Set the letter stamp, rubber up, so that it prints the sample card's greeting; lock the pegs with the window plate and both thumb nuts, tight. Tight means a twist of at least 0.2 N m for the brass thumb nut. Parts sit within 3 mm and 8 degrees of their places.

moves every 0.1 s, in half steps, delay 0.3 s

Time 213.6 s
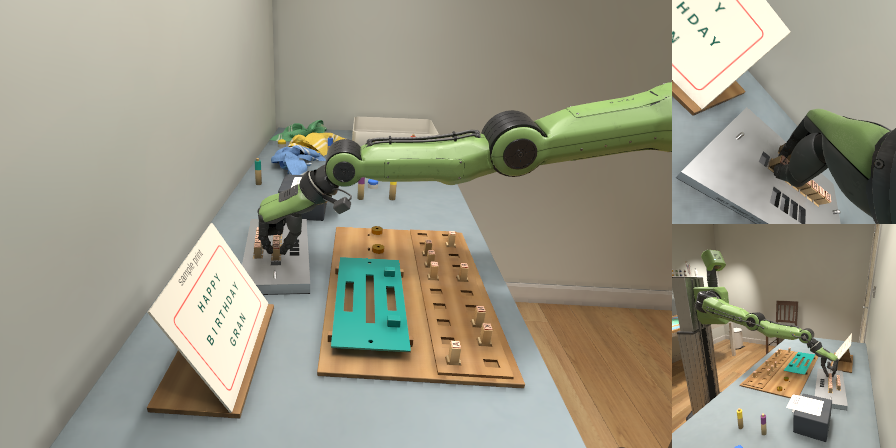C525 R471610453488597519401489495002t515535624i516557625m507545563r490543555e573553443

Rt500499500i500501500
R500498500t499498500i499502500
R500484500t500497500i499503500
R501470498t500496500i499504500
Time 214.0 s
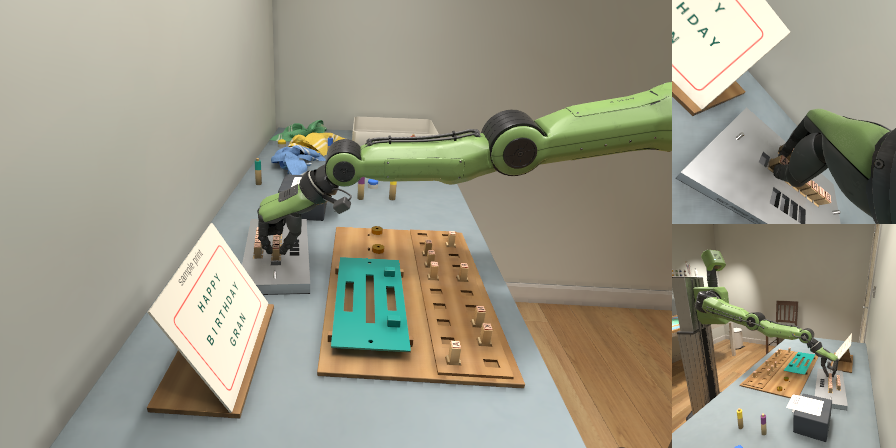C525 R471610453488597519401489495003t515534624i516558626m507545563r490543555e573553443

R504452498503500500500t500496500i499505500m500498503r500498504
R508444496t500498500m500497505r500497506
R517450491503500500500i500502500m499499507r500498508
R529462485504498498500
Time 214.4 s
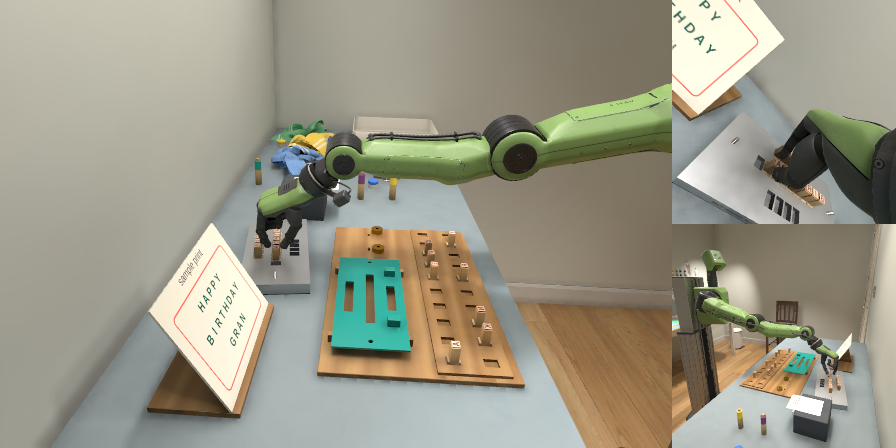C525 R471606453488597520401489495009t515530624i515562626m507545563r490543555e574555443

R543474477r500500504
R549480472502498497500m500500502
R558486467501498496500m500500502
R565490464499498494500m500500502r500500501
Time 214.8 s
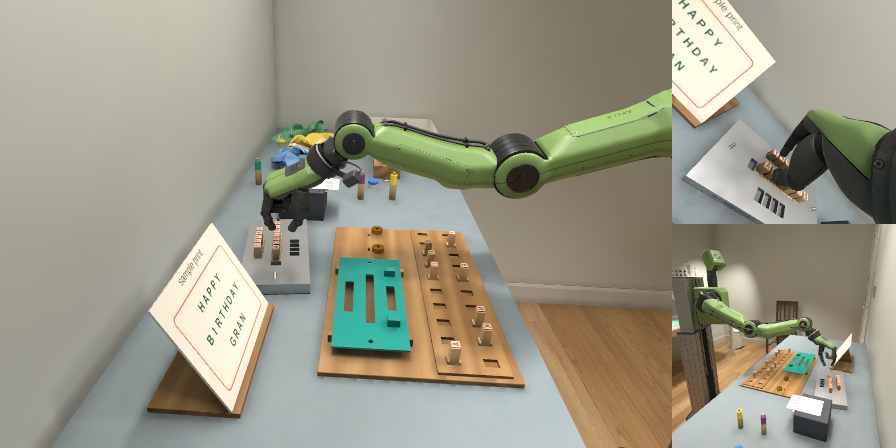C525 R476596451488597523401490494011t515529624i515565626m506543570r490541564e576563444

R573496461499498494500m500500502
R577498459499498494500m500501502
R575500459498496493500
R564500463
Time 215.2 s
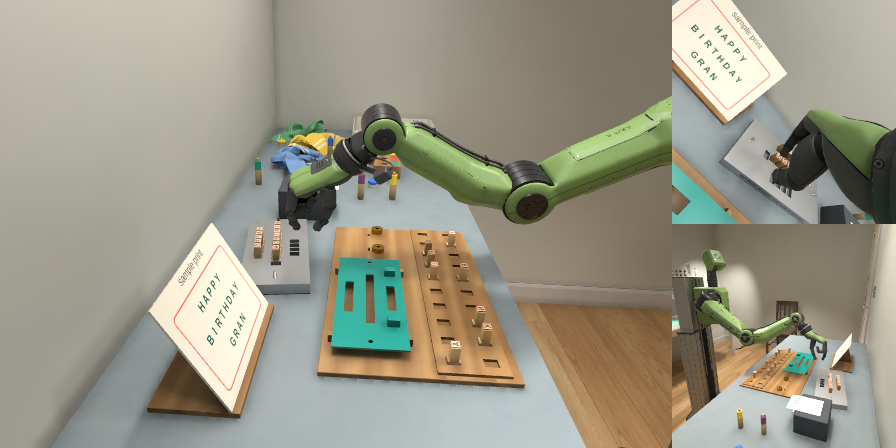C525 R489593444490597523401492493010t515529624i515565626m506543572r490540566e583575445

R538502477498498496500
R515502491
hold
R498500499
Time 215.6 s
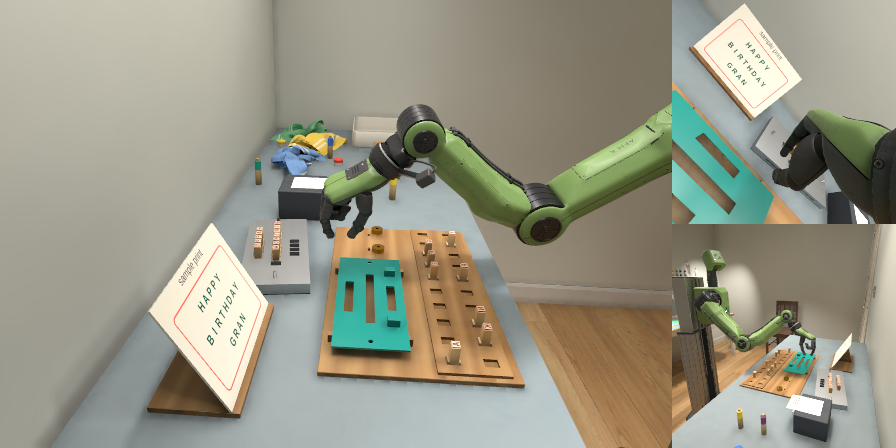C525 R503593436492597522401494490011t515529624i515565626m506543574r490540566e590585444

hold
hold
B497500499
B487500494
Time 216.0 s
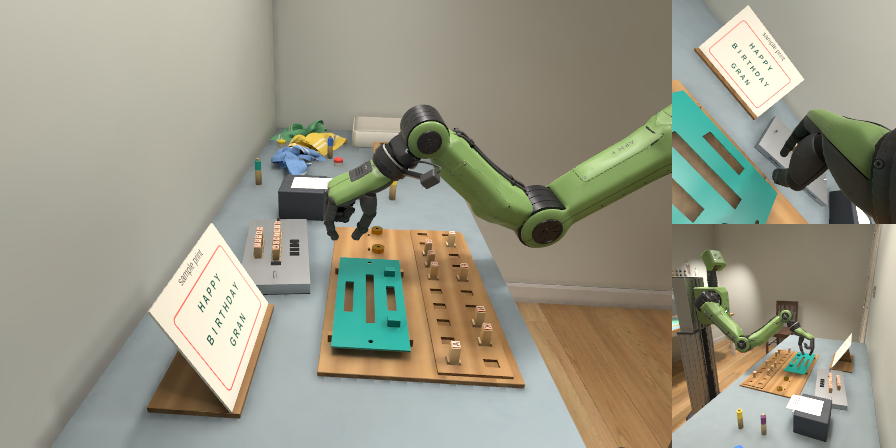C525 R504593436493597522401495490011t515529624i515565626m506543574r490540566e590586443

B472500486
B458501479
B448501474
B441502471
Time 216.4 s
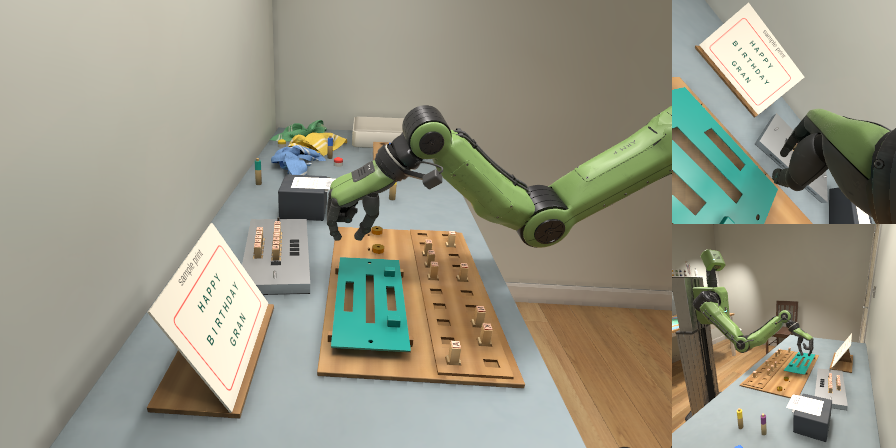C525 R507594438494597522400496491011t515529624i515565626m506543574r490540566e592586444

B438502470
R502500501 B439502471
B445501475
R498500499 B454501479
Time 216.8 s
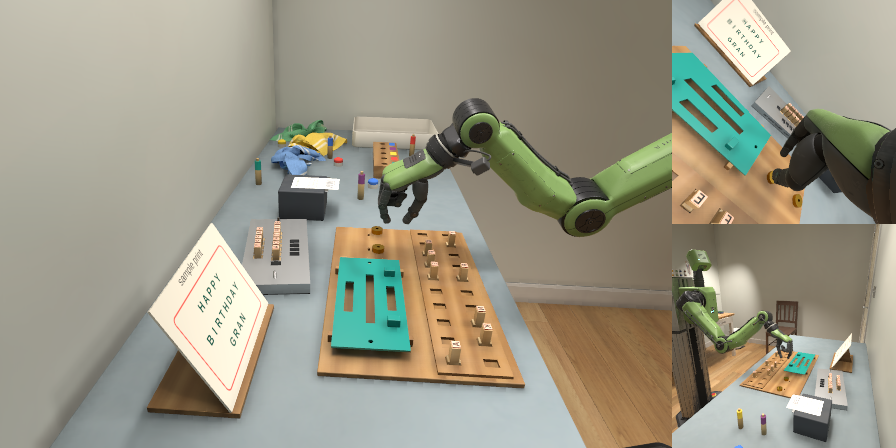C525 R533593457496597522400496499011t515529624i515565626m506543574r490540566e616586455

B466501484
B480500490
hold
R494504498
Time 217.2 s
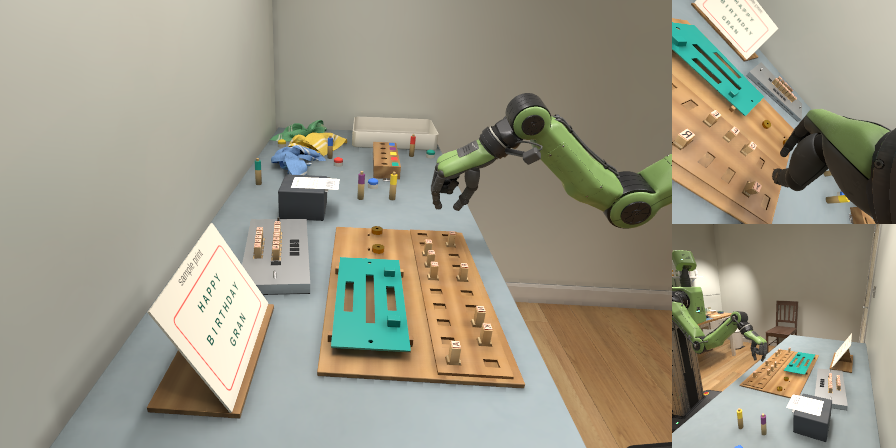C525 R559593472497597522400495506011t515529624i515565626m506543574r490540566e643586465

hold
hold
hold
hold
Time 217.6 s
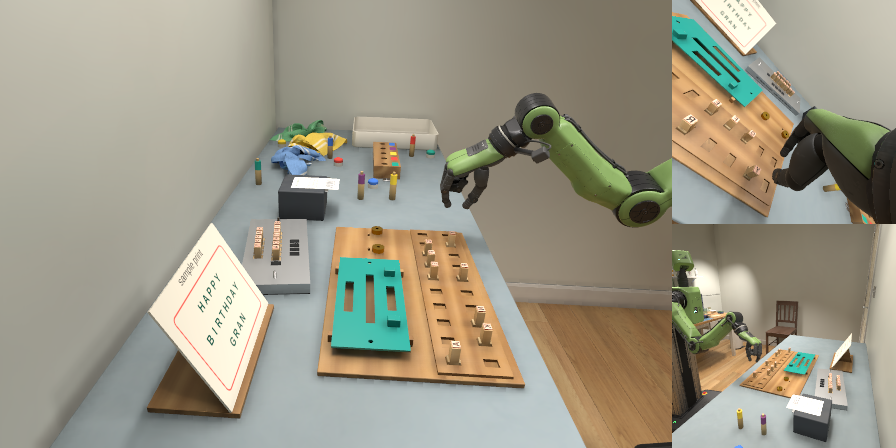C525 R562593474497597522400496507011t515529624i515565626m506543574r490540566e649586467

hold
hold
hold
hold
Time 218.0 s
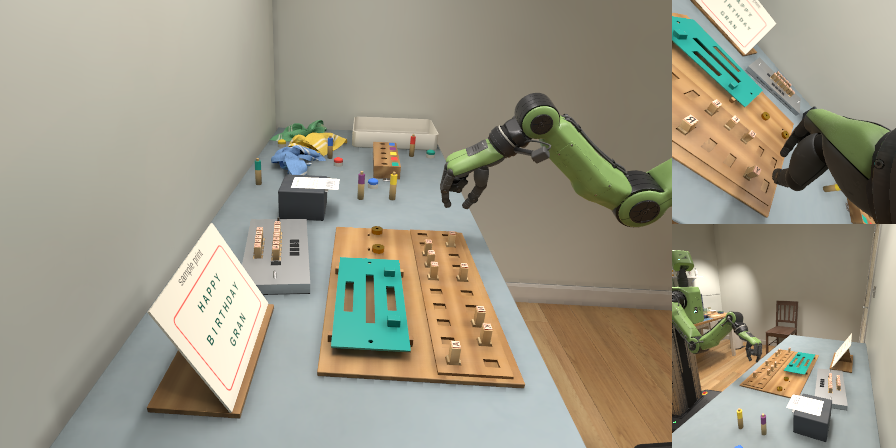C525 R563593474497597522400496507011t515529624i515565626m506543574r490540566e649586467

R498526499t501498501i500501500
R497550500
R498558499t500499500
R498550499499500502500
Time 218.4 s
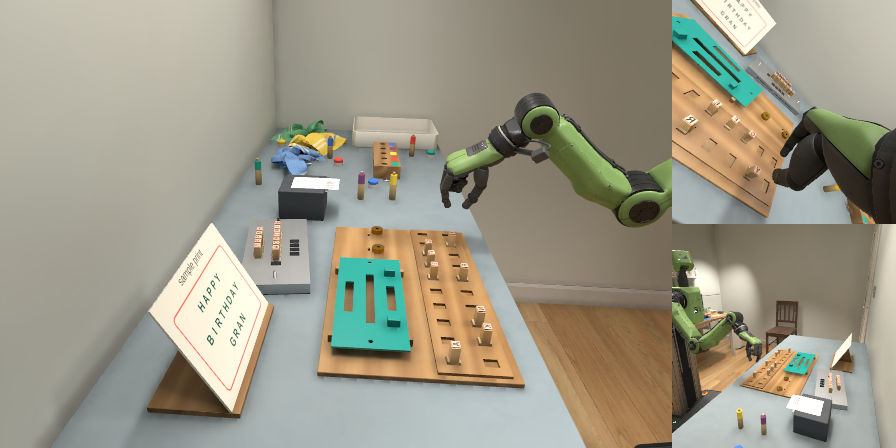C525 R562593474497597522400495507011t515529624i515565626m506543574r490540566e649586467

R498544499
R500538500
R500530500498500499500
R501524498
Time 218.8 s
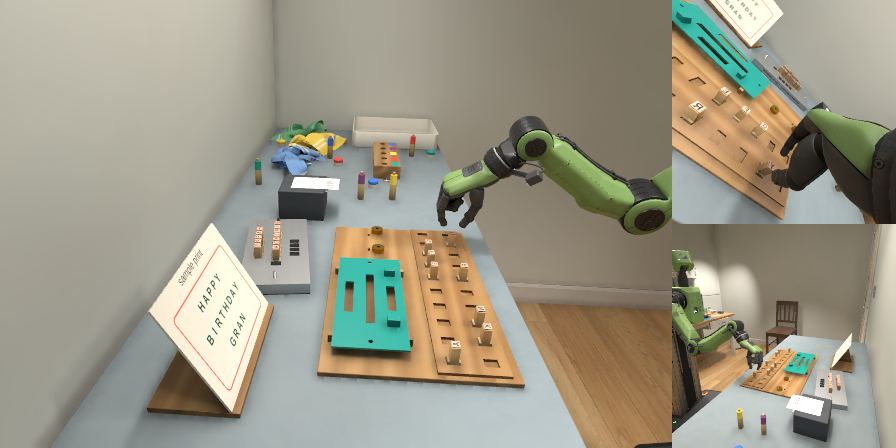C525 R562605474497598522400495507013t515527624i515566626m506544574r490540566e652590467

R500512500
R500504500
hold
hold
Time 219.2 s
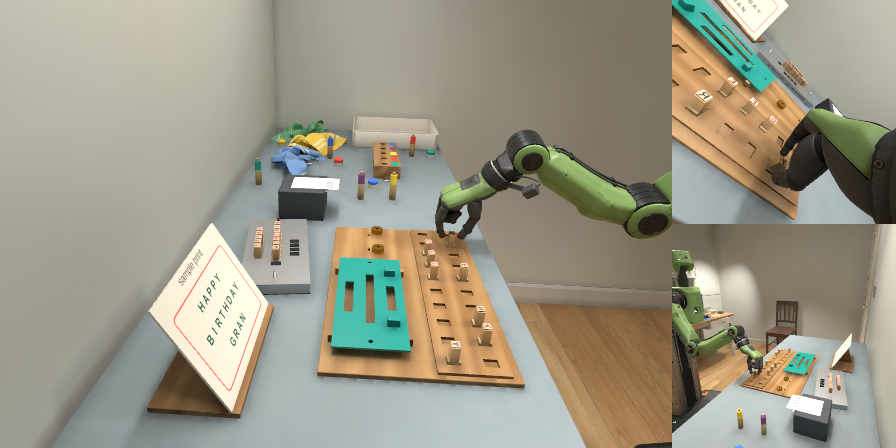C525 R562611474498598521400496507013t515527624i515566626m506544574r490540566e655592466

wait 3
Rt500505500i500494500
hold
Rt500505500i500493500
Rt500504500i501493500
Rt500504500i501493500
Rt500501500i500497499
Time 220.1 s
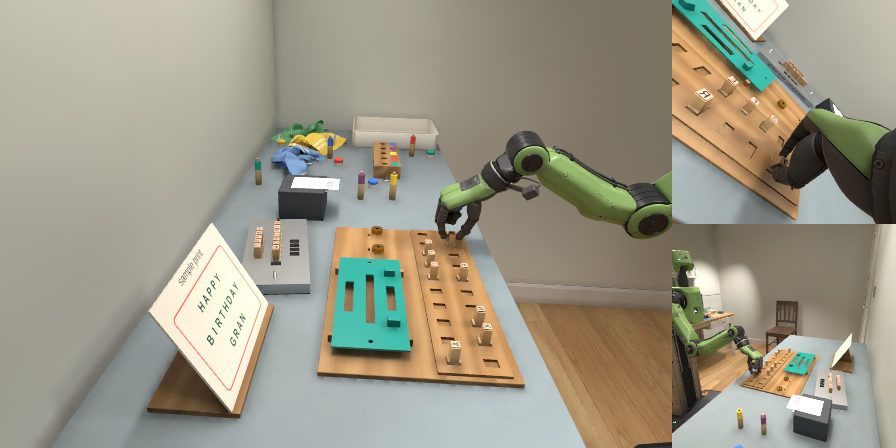C525 R562611474497598521400496507006t515531624i515561626m506544574r490540566e655592466

Rt500506498i501493497m500500499r500500499
Rt501512496i502488495m500500497r500500497
Rt502515495i503486495
Rm500500497r500500497
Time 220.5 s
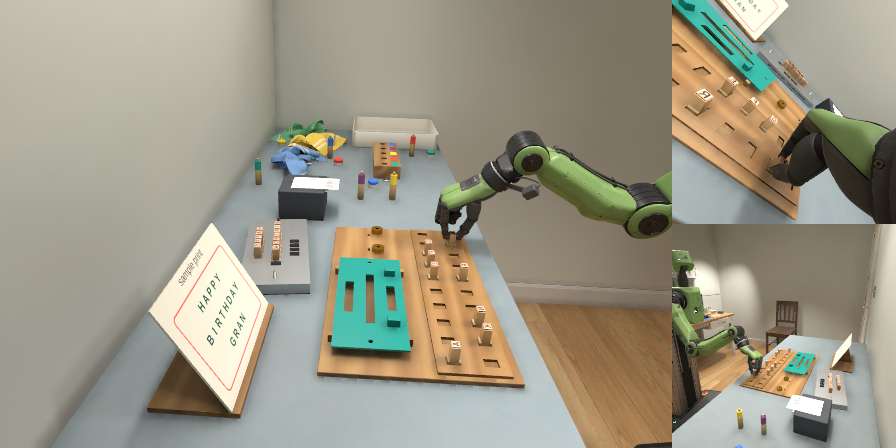C525 R562611474497598521400496507003t515532625i516557626m506544574r490540566e655592466

R500490500t502515495i502485494m500500497r500500497
R500476500m500500497
R500458500502500501500m500500497r500500497
R500444500
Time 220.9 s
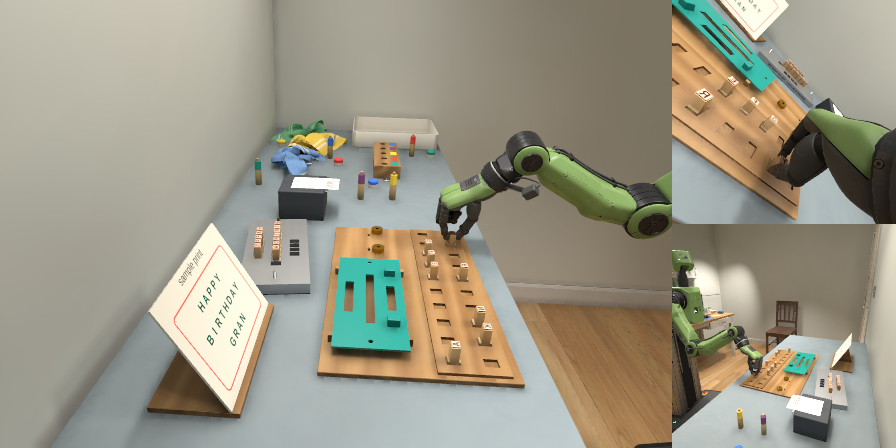C525 R562611474498598521400496507001t515534624i517557626m506544570r490541562e655592466

R489434501502498504500t502514496i503486495m500500497r500501497
R472428504501498506500
R455436506501498506500m500500497r500501498
R437452510501496506500
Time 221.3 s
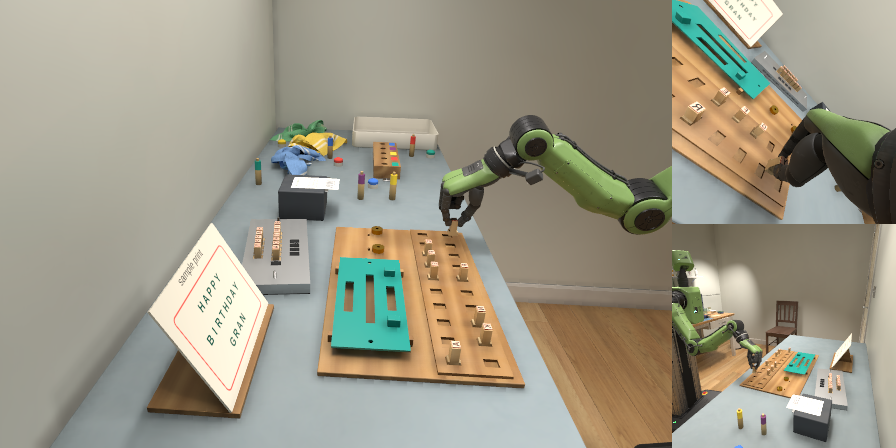C525 R562601474497598522400495507001t515534624i516556626m506544567r490541559e652590467

R431472510501496506500
R431486510500498507500t502514495i501485494m500501499r500501499
R448494508
hold
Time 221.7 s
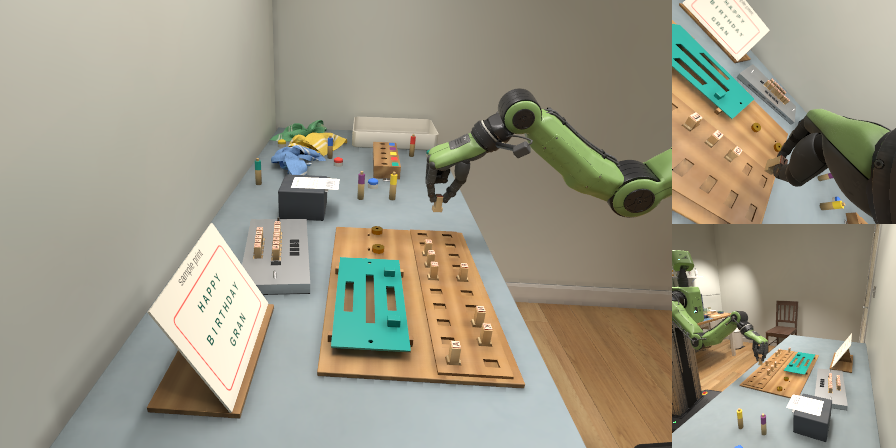C525 R551589475492597522401491505001t515534624i518557626m506544564r490542557e644580466

R496500499
hold
R500500500502500501500
B503500501
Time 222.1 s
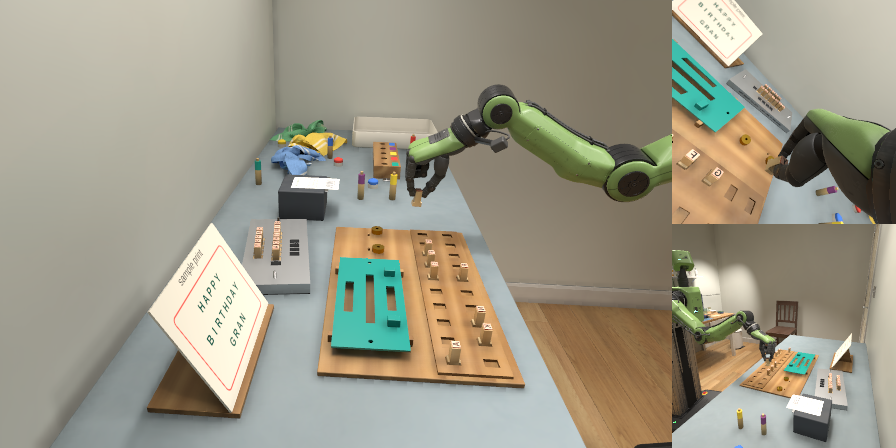C525 R542588477490597522401489504002t515534624i516557626m506545563r490543556e638572465

B512500503
R498502499500500500500 B525500508
B538501513
B548501517
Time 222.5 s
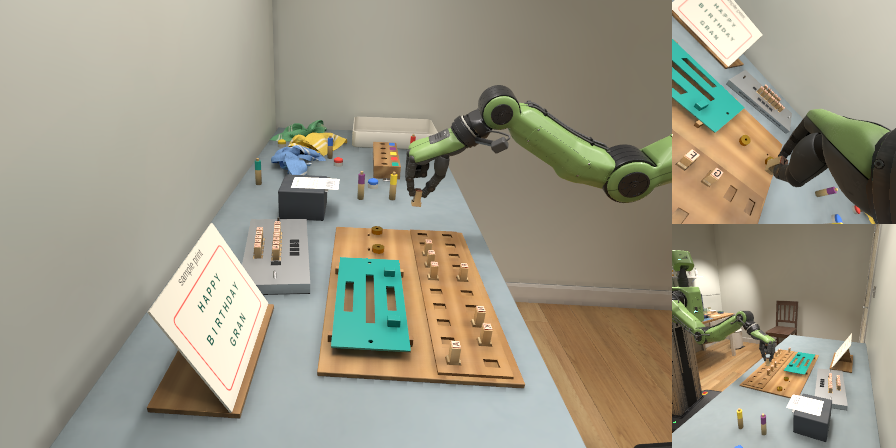C525 R542588477489597522401488504002t515534624i516556626m506545563r490543556e638572465

R496502499 B557501518
B563501519
B565502520
R497502498 B564502519
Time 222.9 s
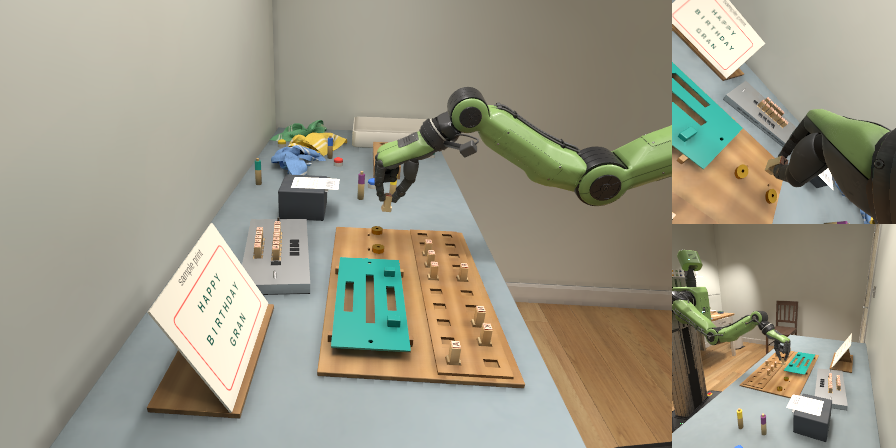C525 R523588468488597521401488500002t515534624i516556626m506545563r490543556e623573460

R501500498 B561501517
Rt503514496i502486495 B555501514
B546501513
B534501510
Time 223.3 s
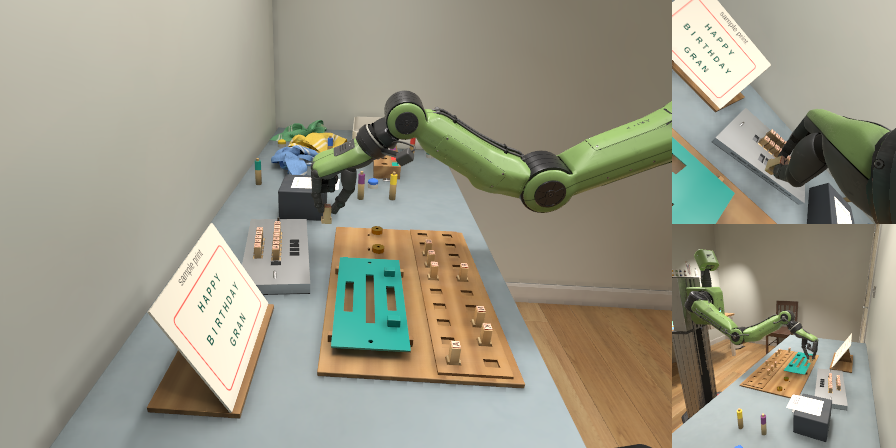C525 R492588453487597521401488494002t515534624i516556626m506545563r490543556e593572451

B521500505
hold
hold
hold
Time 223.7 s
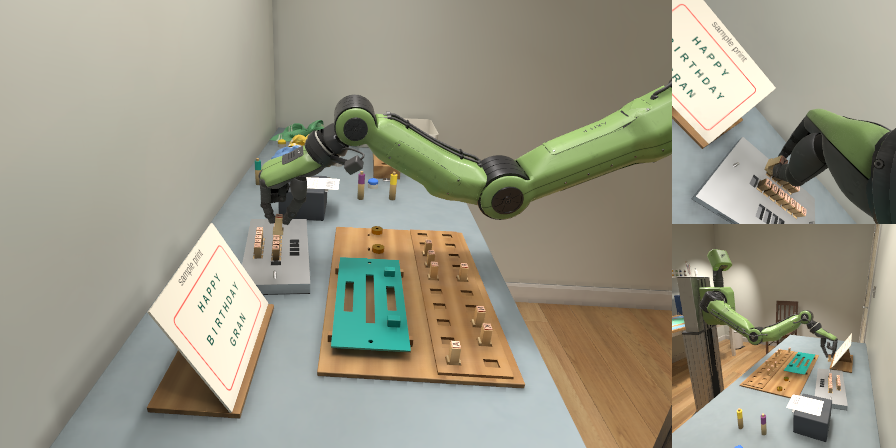C525 R473589442487597520401488491002t516534624i516557626m506545563r490543556e572572443

hold
hold
hold
hold
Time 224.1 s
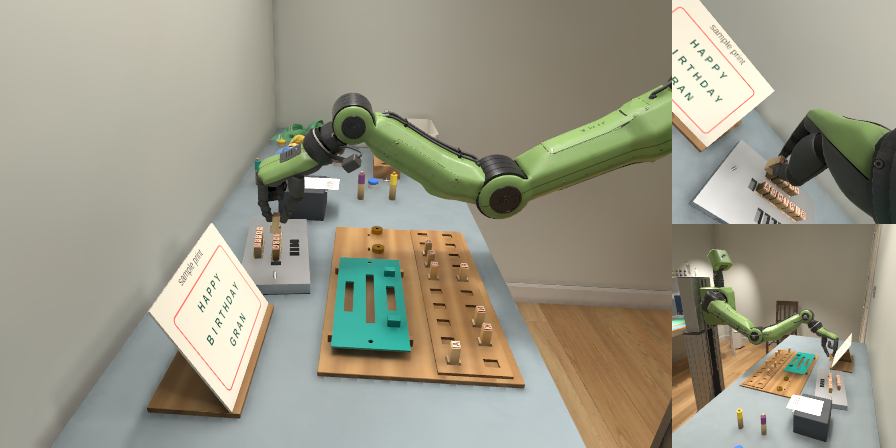C525 R473588443486597520401488491002t516534624i516557626m506545563r490543556e570572443

hold
hold
hold
R498522516501502498500
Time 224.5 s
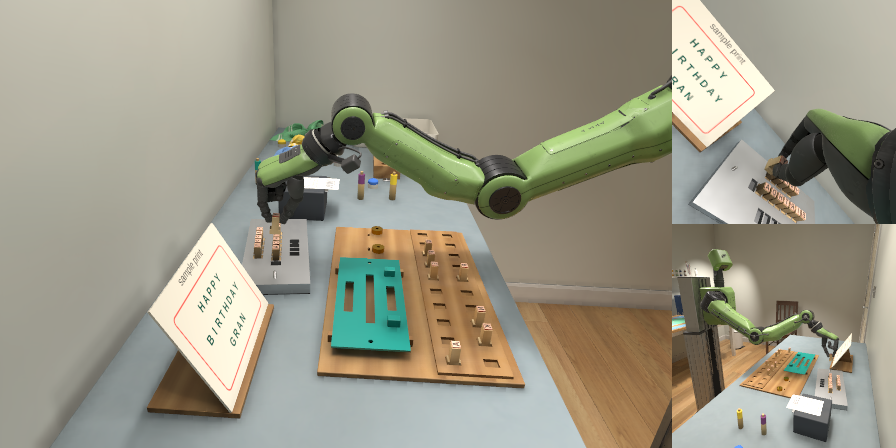C525 R473588443486597520401488491002t516534624i516557626m506545563r490543556e570572443

R496544532501506498500
R494558531
R497556518498504499500
R500550507
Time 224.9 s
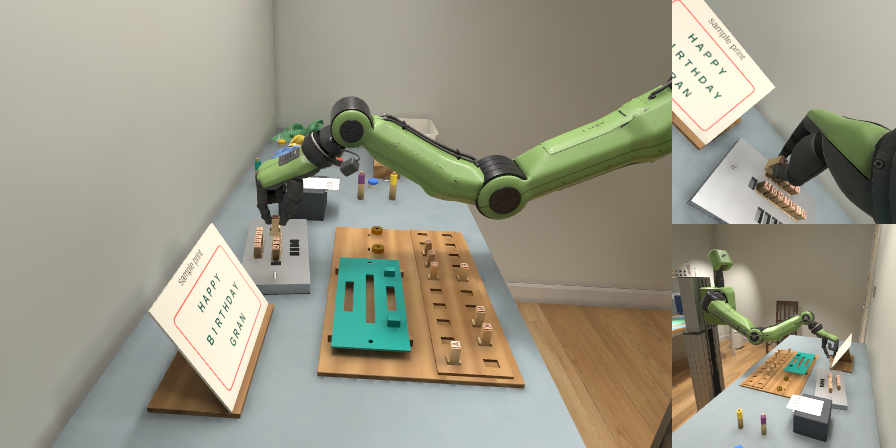C525 R472591445487597521401489492002t516534624i516557626m506545563r490543556e570573443

R500542503
R500534500
R500524500
R500512500t501514495
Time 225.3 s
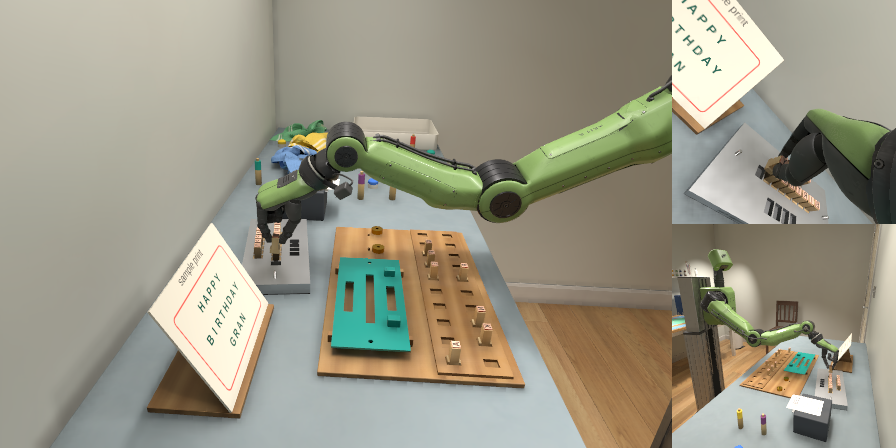C525 R472602448489597521401489495002t516534624i516557626m506545563r490543556e572575445

hold
hold
hold
hold
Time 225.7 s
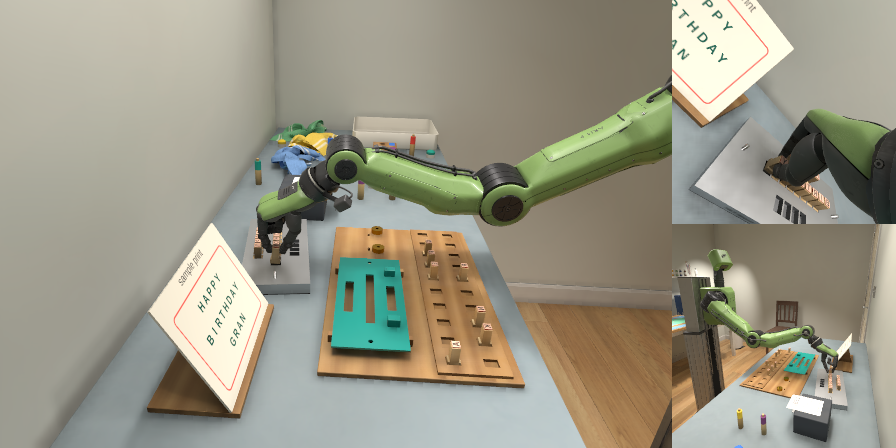C525 R472607448488597521401489495002t516534624i516557626m506545563r490543556e573577445

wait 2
R500502500
R500504500499500502500
R502506501
R502504501
R503504500500500500500
hold
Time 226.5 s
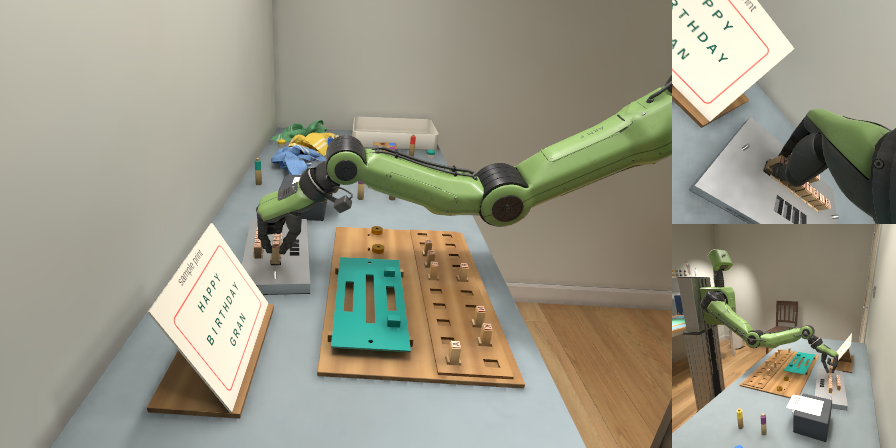C525 R472607448488597521401489495002t516534624i516557626m506545563r490543556e573577445

R503504500
R500506500
R497510500
R497510500
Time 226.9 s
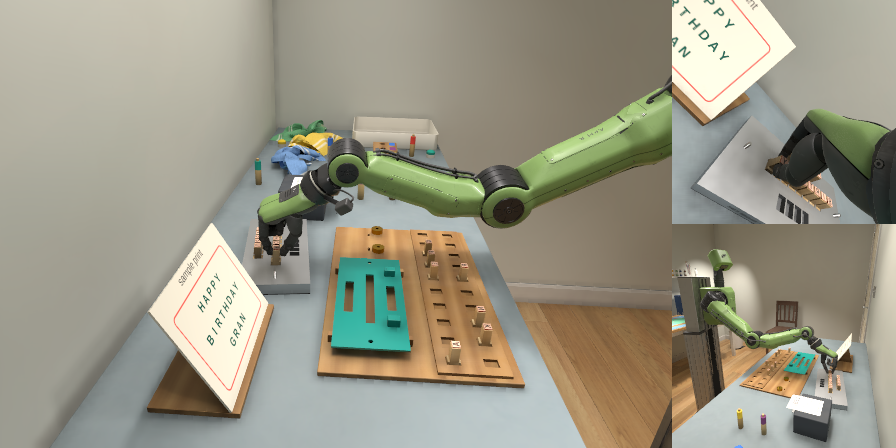C525 R472608448488597521401489495002t516534624i516557626m506545563r490543556e573578445

hold
hold
R498500499
hold
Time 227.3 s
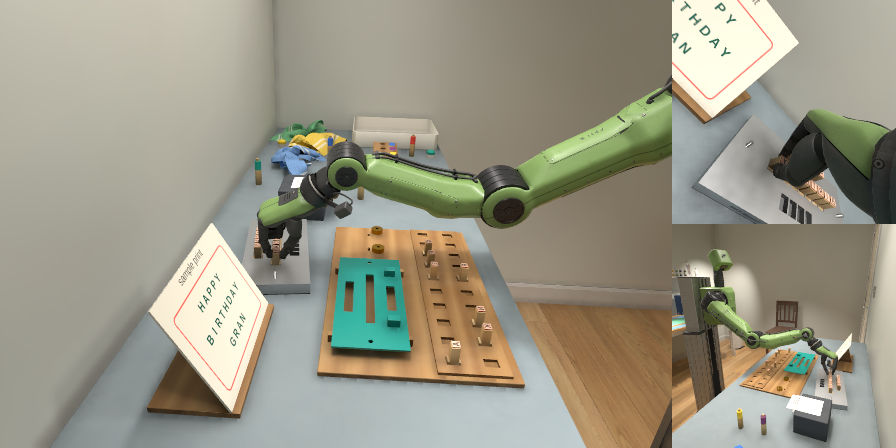C525 R472610448488597520401489495002t516534624i516557626m506545563r490543556e573578445

hold
Rt501510497i502488496
Rt500503499i500496499
Rt500499500i500501500
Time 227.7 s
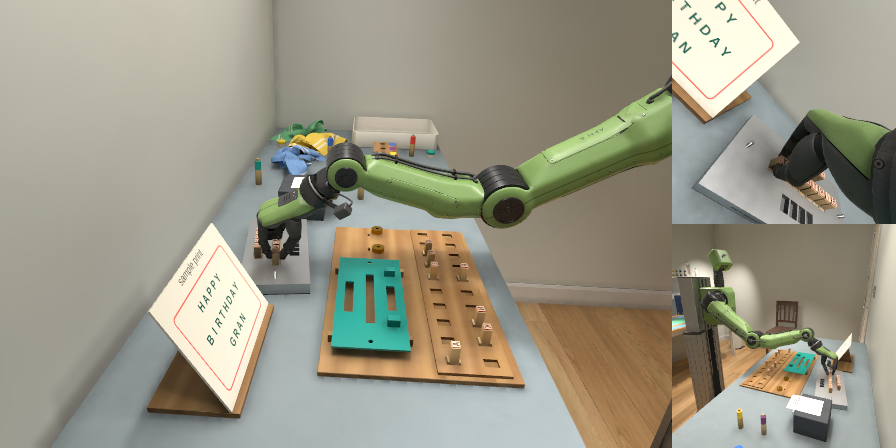C525 R471610448488597520401489495002t516534624i516557626m506545563r490543556e573578445

R500498500t500498500i500502500
R500484500t501497500i500503500
R502468501t500496500i499504500
R504448501500502500500t500495500i499507499m500498503r500498504
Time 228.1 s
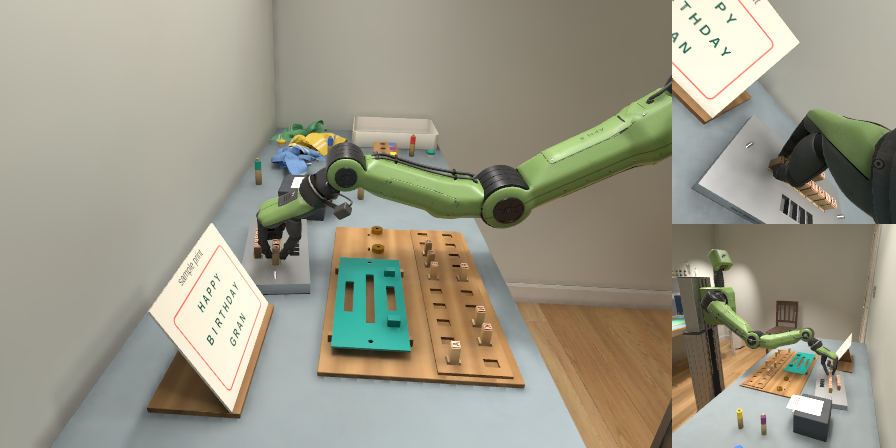C525 R471610448488597520401489495004t515533624i516558626m506545563r490543556e573578445

R510436503t499498500i499505499m500499504r500497506
R530430510500506497500m500499507r500498506
R554434519501508496500m500500506r500500506
R575450527504510495500m500500503
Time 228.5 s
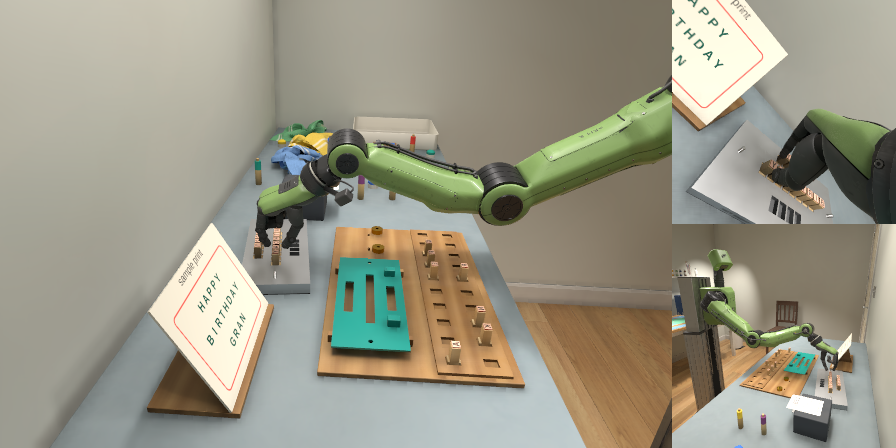C525 R472602448488597520401489496011t515528624i515564625m506544565r490541558e572577446

R588464533506510495500i500499500m500500502
R596478533508510493500m500500502r500500501
R598486533508512493500
R597494535509512495500m500500502
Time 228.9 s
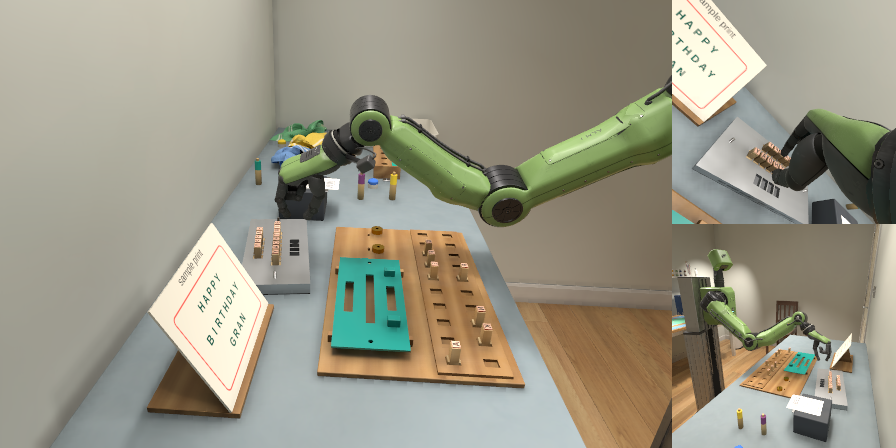C525 R484590453491597523400490502012t515528624i515566625m507543571r490541565e575579450

R594498535510510493500m500501502
R587500532510510493500
R574500525508510493500
R545502514505506496500
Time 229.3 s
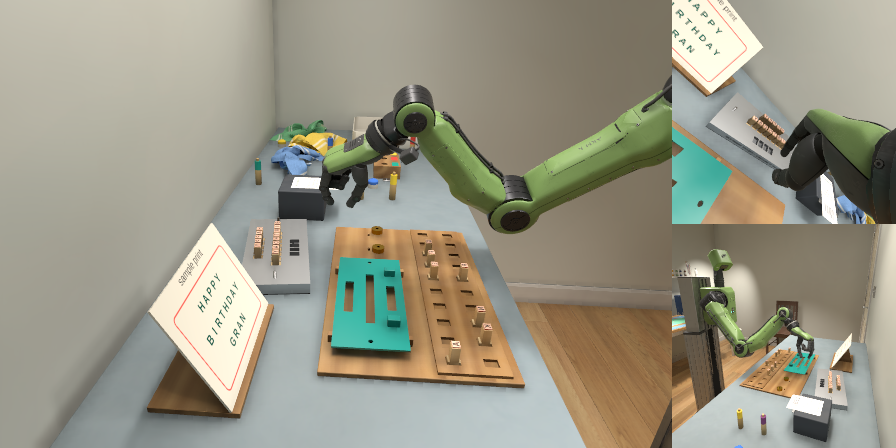C525 R505587460496595530401493509011t515528624i515566625m507543573r490540566e584587459

R515502507
hold
hold
hold
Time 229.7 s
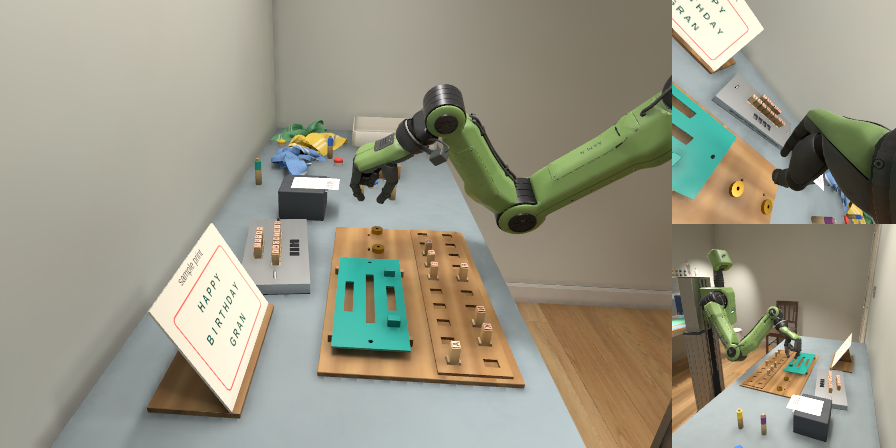C525 R517587464500594534401495513012t515528624i515565625m507544574r490540566e591591466

hold
B496500501
B485500504
R503498500 B469500508
R507494500500500500500 B455500510
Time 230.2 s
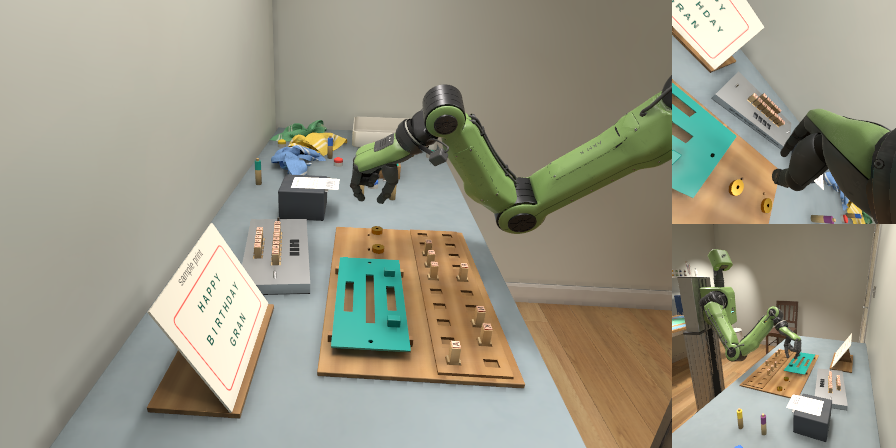C525 R517587464500594535401495514012t515528624i515565625m507544574r490540566e591591466

B447500512
B444499513
B448499514
B458500510
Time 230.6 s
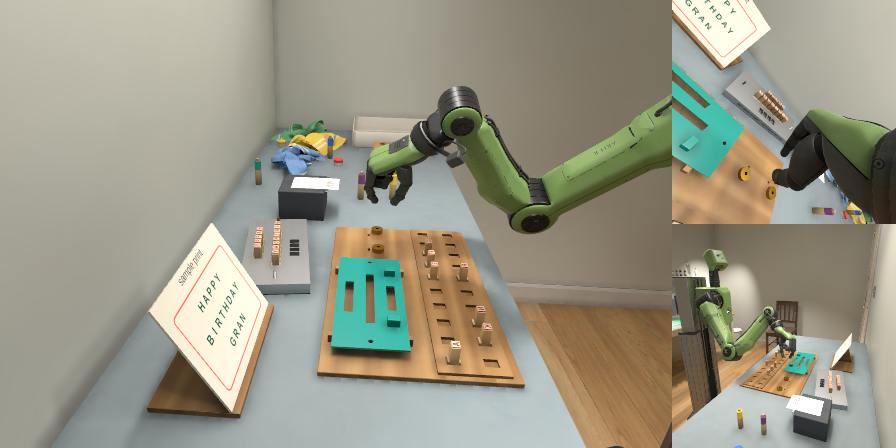C525 R526587463500594535401496511012t515528624i515565625m507544574r490540566e600591467

R498502499 B473500505
hold
hold
hold
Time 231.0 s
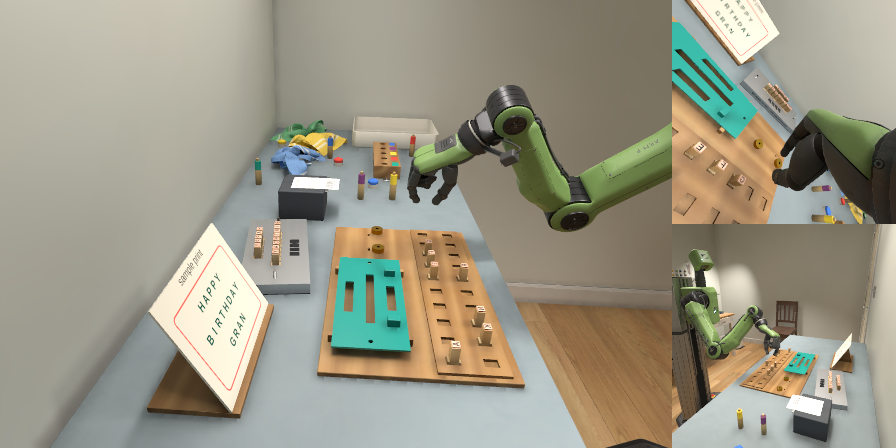C525 R546586463498594534400496508012t515528624i515565625m507544574r490540566e618591469

hold
hold
hold
hold
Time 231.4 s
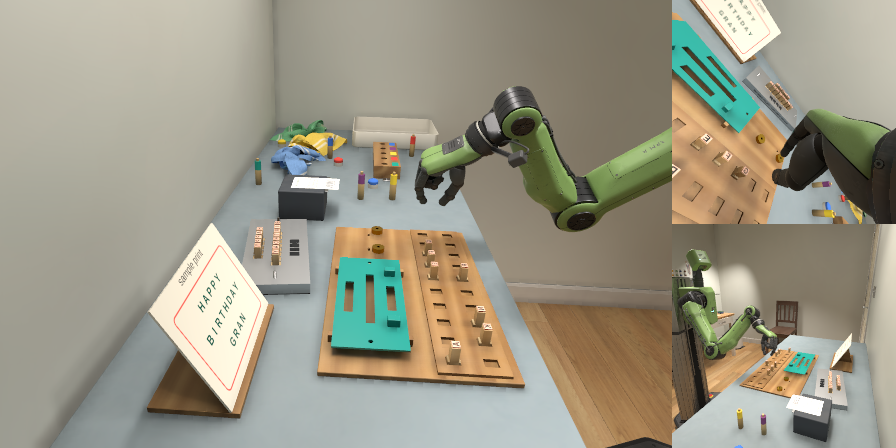C525 R547587463499594534400496507012t515528624i515565625m507544574r490540566e621591470

hold
hold
hold
hold
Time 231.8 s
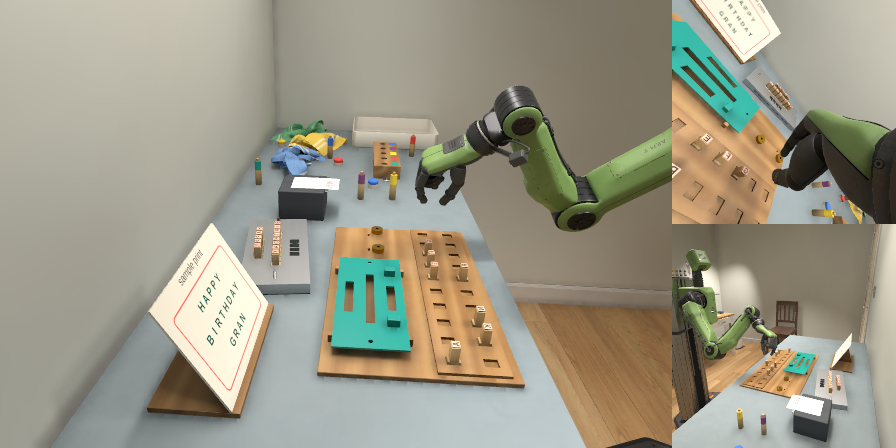C525 R548587463499594534400496507012t515528624i515565625m507544574r490540566e621591469

hold
R500500500
hold
hold
R500534500t500499500i500501500
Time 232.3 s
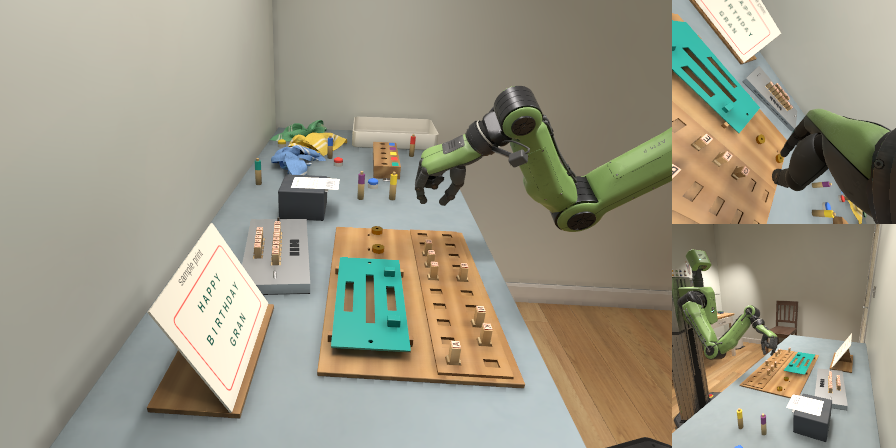C525 R548587463499594534400496507012t515528624i515565625m507544574r490540566e621591469

R500566500497500500500
R500580500
R500572500497500500500
R500562500497500500500
R500550500
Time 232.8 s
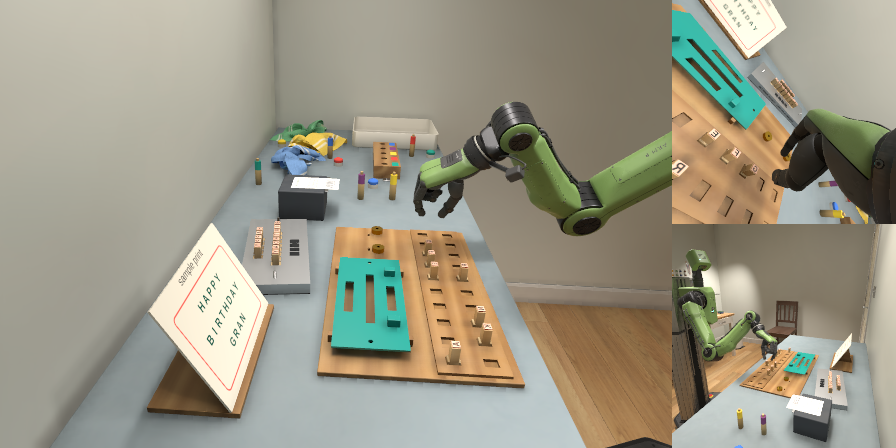C525 R548596463499594534400496507013t515527624i515566625m507544574r490540566e624593470

R500540500497500500500
R501530498
R501516498
hold
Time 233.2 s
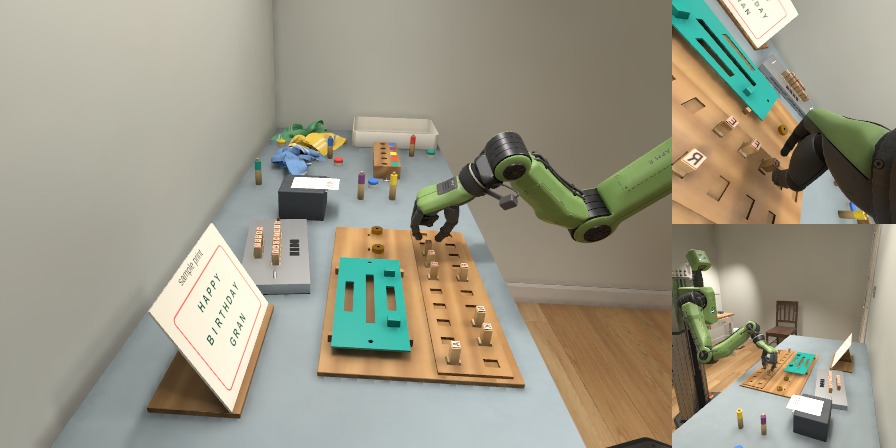C525 R548608463499595532400496507013t515527624i515566625m507544574r490540566e631598471

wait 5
Rt500505500i500496500
hold
Ri500495500
Rt500504500i500495500
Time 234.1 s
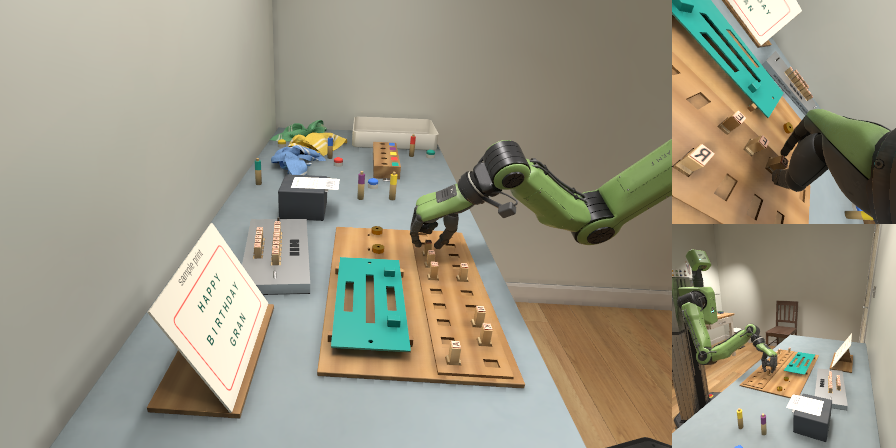C525 R548611463499595531400496507013t515527624i515566625m507544574r490540566e633599472

Ri500495500
Rt500504500i500495500
Rt500501499i500498499
Rt501507498i501493498m500500498r500500499
